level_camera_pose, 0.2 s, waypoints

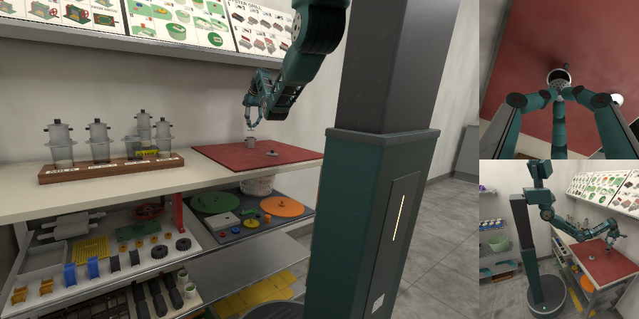R 63 136 1185, 0 100 0, 52 0 -85, 7, tips 0 -11 152, 11 6 152, -11 6 152. Base. Camera 266, 1 26 96, 100 -3 0
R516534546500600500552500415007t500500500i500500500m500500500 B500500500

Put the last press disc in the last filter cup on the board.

R516537546500600500553500415000t500510495i487493492m513493492
